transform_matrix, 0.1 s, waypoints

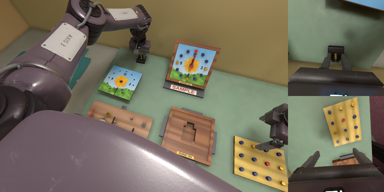R 450 -270 143, 0 0 -100, -100 0 0, 110. L 661 363 36, 15 4 -99, -25 97 0, 32. Base. Head 29 60. Camera 115 33 651, 44 25 -86, 49 -87 0
right matrix: 0.000 -1.000 -0.003 0.450 -1.000 0.000 -0.002 -0.270 0.002 0.003 -1.000 0.143; gripper: 0.110
left matrix: -0.956 -0.254 0.150 0.661 -0.250 0.967 0.044 0.363 -0.156 0.005 -0.988 0.036; gripper: 0.032
base: 0.000 0.000 0.000
head: 0.514 1.040

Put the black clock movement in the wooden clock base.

right matrix: 0.000 -1.000 -0.003 0.450 -1.000 0.000 -0.002 -0.269 0.002 0.003 -1.000 0.143
left matrix: -0.956 -0.253 0.149 0.661 -0.250 0.967 0.044 0.362 -0.155 0.005 -0.988 0.036; gripper: 0.000
base: -0.001 -0.001 -0.001
